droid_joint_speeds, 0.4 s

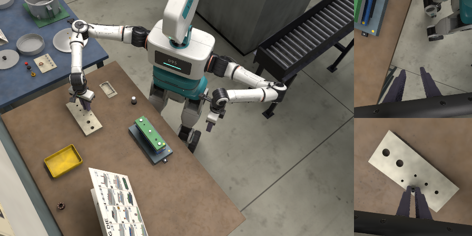R joints 105 70 -112 102 -87 81 31, 436 -392 39, 0 0 -100, 0 -100 0, 12. L joints 126 72 -104 127 -69 100 -36, 331 300 182, 0 0 -100, -100 1 0, 40. Torso joints 355. Base. Camera 1100 339 1453, -50 -14 -86, -39 92 7

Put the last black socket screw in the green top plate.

[0.03, 0.01, 0.03, 0.01, 0.02, 0.05, 0.00, 1.00, 0.00, 0.00, 0.00, 0.00, 0.00, 0.00, 0.00, 0.69, 0.000, 0.000, 0.000, 0.000]
